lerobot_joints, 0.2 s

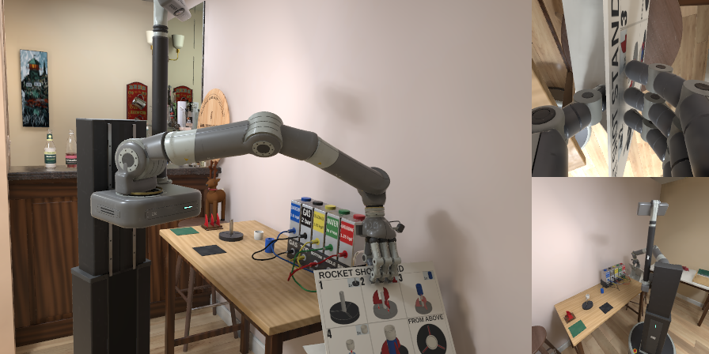R joints -19 72 47 61 -90 81 83, 659 420 161, 22 -15 -96, 78 -56 27, 9, tips 0 -19 176, 30 13 178, 0 13 178, -30 16 178. Torso joints 911. Base. Camera 1104 -740 622, -60 78 -15, 79 62 5
{"j1.pos": -18.5, "j2.pos": 72.1, "j3.pos": 47.2, "j4.pos": 61.2, "j5.pos": -89.9, "j6.pos": 81.1, "j7.pos": 82.5, "grip.pos": 6, "thumb_x.pos": 0.0, "thumb_y.pos": -18.6, "thumb_z.pos": 175.5, "index_x.pos": 30.3, "index_y.pos": 13.2, "index_z.pos": 178.0, "middle_x.pos": 0.0, "middle_y.pos": 13.4, "middle_z.pos": 178.0, "ring_x.pos": -30.3, "ring_y.pos": 15.6, "ring_z.pos": 177.8, "t1.pos": 910.7, "forward.pos": 0.0, "left.pos": 0.0, "turn_left.pos": 0.0}

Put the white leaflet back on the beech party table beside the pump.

{"j1.pos": -18.5, "j2.pos": 72.1, "j3.pos": 47.2, "j4.pos": 61.2, "j5.pos": -89.8, "j6.pos": 81.1, "j7.pos": 82.5, "grip.pos": 1, "thumb_x.pos": 0.0, "thumb_y.pos": -14.6, "thumb_z.pos": 175.5, "index_x.pos": 30.3, "index_y.pos": 8.2, "index_z.pos": 178.0, "middle_x.pos": 0.0, "middle_y.pos": 8.3, "middle_z.pos": 178.0, "ring_x.pos": -30.3, "ring_y.pos": 11.6, "ring_z.pos": 177.8, "t1.pos": 910.7, "forward.pos": 0.1, "left.pos": 0.0, "turn_left.pos": 0.0}
